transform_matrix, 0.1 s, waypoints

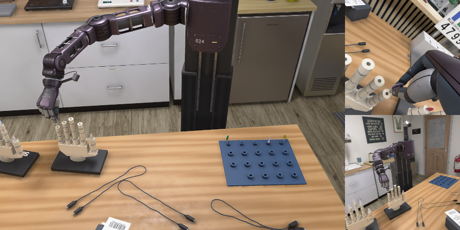R 578 -506 1083, 5 1 -100, 100 -5 5, 0, tips 13 33 105, 14 45 106, 5 37 56, -8 35 50, -18 34 46. Base. Camera 1441 73 1877, -76 -13 -63, -17 99 0
matrix: 0.049 0.998 0.046 0.578 0.999 -0.050 0.011 -0.506 0.013 0.046 -0.999 1.083; gripper: 0.000; thumb: 0.013 0.033 0.105; index: 0.014 0.045 0.106; middle: 0.005 0.037 0.056; ring: -0.008 0.035 0.050; little: -0.018 0.034 0.046
base: 0.000 0.000 0.000

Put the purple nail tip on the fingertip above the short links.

matrix: 0.043 0.994 0.100 0.576 0.999 -0.046 0.028 -0.507 0.032 0.099 -0.995 1.071; thumb: 0.013 0.040 0.103; index: 0.015 0.038 0.104; middle: 0.005 0.037 0.057
